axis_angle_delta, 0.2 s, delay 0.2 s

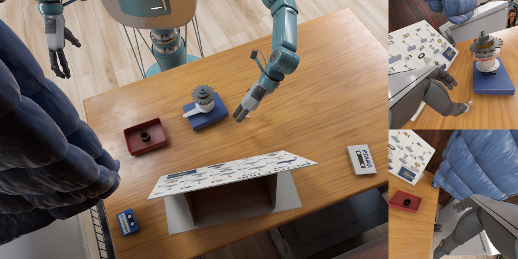R 501 -118 297, 0 0 -100, 100 0 0, 96, tips 15 -12 123, 21 106 124, 4 106 125. L 504 401 73, -11 -27 -96, -91 41 -2, 47, tips 15 -16 124, 24 -78 126, 6 -78 126. Base. Camera 1052 413 988, -44 -16 -88, -14 98 -11

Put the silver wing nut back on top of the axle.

right position: 0.0 0.0 0.0
left position: -0.1 2.2 -0.5; rotation: 0.92 -0.38 -0.12 15.0; thumb: 0.1 0.1 0.0; index: 0.0 0.0 0.0; middle: 0.0 0.1 0.0
base: 0.0 0.0 0.0
